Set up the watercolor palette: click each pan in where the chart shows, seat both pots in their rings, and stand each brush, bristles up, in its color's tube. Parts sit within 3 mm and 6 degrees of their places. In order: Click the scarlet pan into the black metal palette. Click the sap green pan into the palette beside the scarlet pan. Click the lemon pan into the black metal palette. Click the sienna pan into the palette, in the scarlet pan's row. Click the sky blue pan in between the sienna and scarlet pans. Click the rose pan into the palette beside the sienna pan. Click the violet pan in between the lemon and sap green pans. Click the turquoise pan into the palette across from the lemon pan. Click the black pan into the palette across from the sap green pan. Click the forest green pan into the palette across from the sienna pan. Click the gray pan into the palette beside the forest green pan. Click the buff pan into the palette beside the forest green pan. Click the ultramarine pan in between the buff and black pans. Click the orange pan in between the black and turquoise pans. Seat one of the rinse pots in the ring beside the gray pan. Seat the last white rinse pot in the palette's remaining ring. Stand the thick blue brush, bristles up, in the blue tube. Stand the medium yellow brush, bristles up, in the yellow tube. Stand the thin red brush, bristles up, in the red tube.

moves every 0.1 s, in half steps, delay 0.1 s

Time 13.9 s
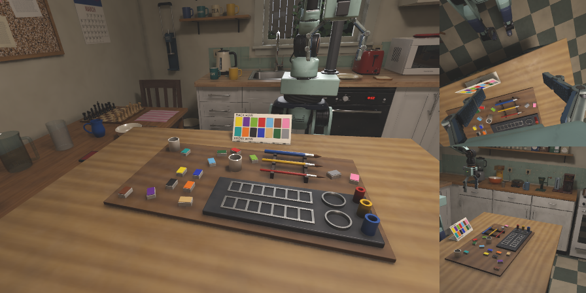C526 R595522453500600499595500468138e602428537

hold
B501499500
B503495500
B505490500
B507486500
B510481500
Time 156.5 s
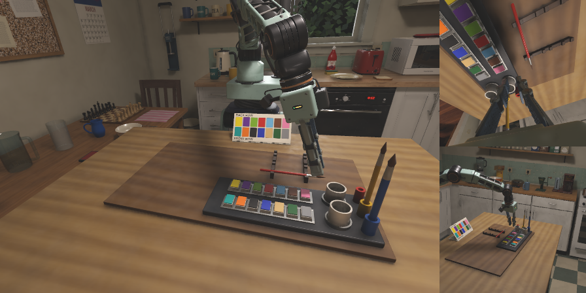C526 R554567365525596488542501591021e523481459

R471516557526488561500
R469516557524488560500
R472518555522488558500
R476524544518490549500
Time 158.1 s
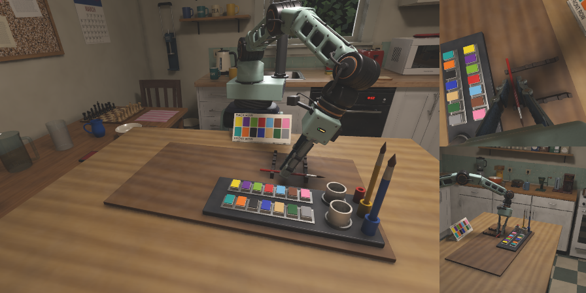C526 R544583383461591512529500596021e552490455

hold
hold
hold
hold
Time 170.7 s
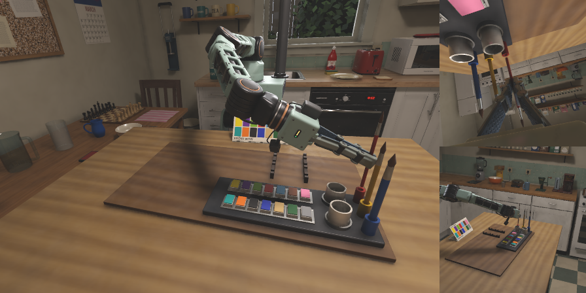C526 R574559354587541473529500596005e503508457

R500516500
R500520500
R500512500
hold
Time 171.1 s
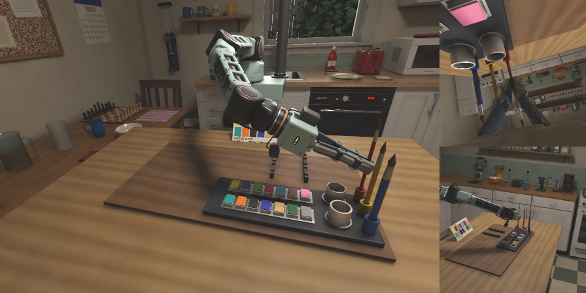C526 R574562354587541473529500596005e503510457

hold
hold
R500518500
R500534500
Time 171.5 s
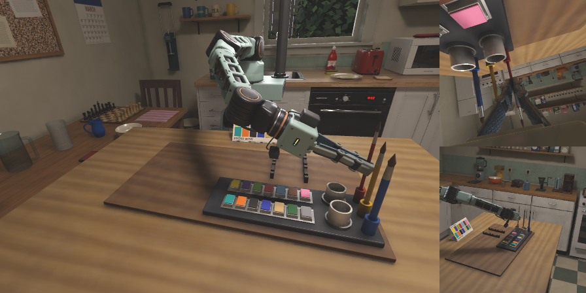C526 R574562354587541473529500596005e503511457

R500534500
R500520500
R500510502
R500508502500500500513
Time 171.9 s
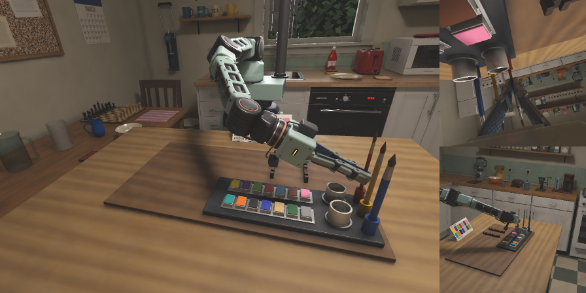C526 R574568354587540473529500596005e504515456

hold
hold
hold
R498496502
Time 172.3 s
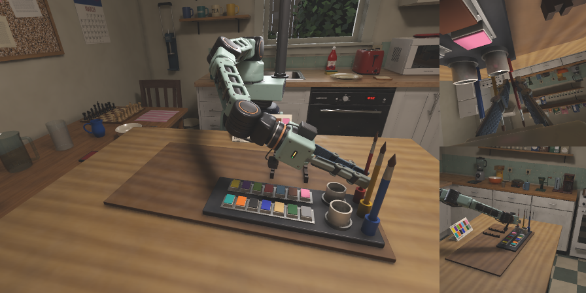C526 R574569354587540473529500596019e504515456

R478488507
R454474514500500500529
R433456518
R426444521500500500540
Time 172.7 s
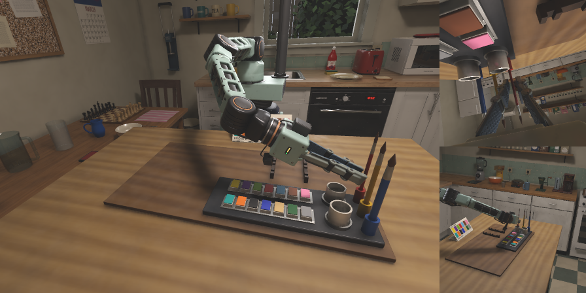C526 R569567355587541473529500596021e500512458

R427434523500500500540
R434430522500498500540
R447440517500498500540
R461456512502500500540
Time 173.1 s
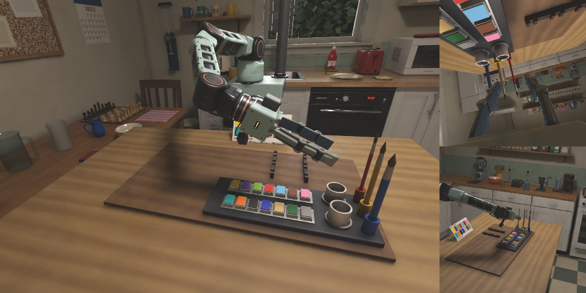C526 R553553360587541473530501596071e490503464

R478474507500500500540
R493492503500500500538
hold
hold
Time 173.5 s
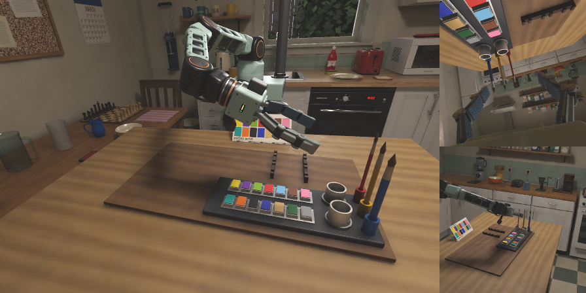C526 R548547362587541473530500595128e488499467

R500500500
hold
hold
hold
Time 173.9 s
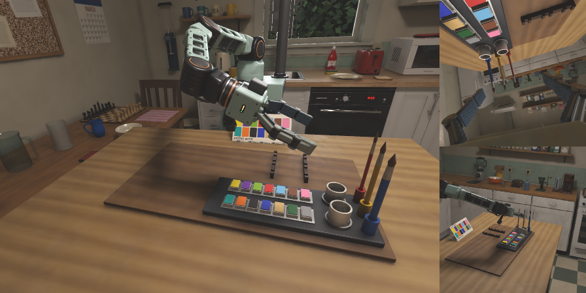C526 R548547362587541473530500595138e488499466

hold
hold
hold
hold
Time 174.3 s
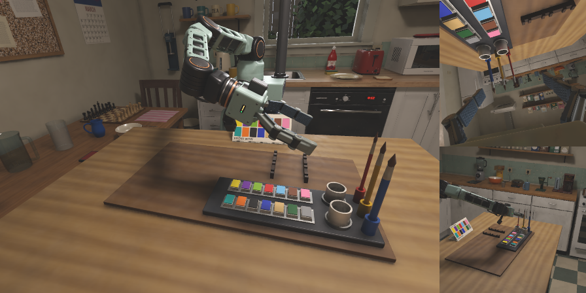C526 R548547362587541473530500596138e488499466

done
